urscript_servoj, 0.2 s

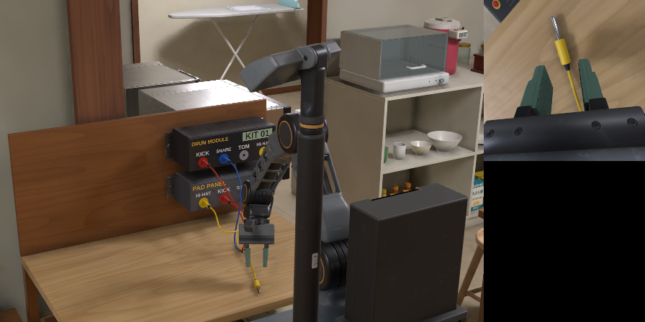R joints 5 27 114 13 64 -162, 398 10 58, -39 23 -89, 51 86 -1, 34. Torso joints 438. Base. Camera -1197 964 987, 82 -47 -33, -49 -87 0
servoj([0.0786, 0.4674, 1.9958, 0.2192, 1.1132, -2.8203])
rq_move(162)
set_torso([0.438])
set_base([0.000, 0.000, 0.0000])

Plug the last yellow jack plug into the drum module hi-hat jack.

servoj([0.0767, 0.5390, 1.9942, 0.2488, 1.1356, -2.8647])
set_base([0.000, 0.000, 0.0003])
